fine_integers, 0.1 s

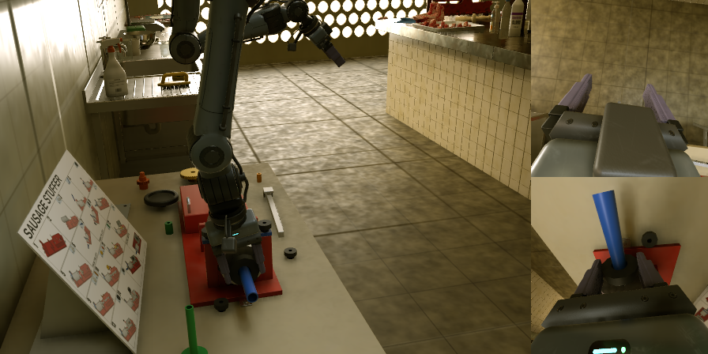R 20 -510 76, 18 13 -97, -98 -1 -18, 59. L 466 274 347, 64 6 -77, -3 -99 -10, 94. Base. Camera -101 -1440 643, 17 91 -37, 98 -20 -4
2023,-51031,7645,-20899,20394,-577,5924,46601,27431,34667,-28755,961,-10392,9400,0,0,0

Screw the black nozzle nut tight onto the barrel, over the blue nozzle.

2028,-49812,7352,-20940,20760,429,4521,46626,27489,34693,-28750,964,-10393,9400,0,-16,-1
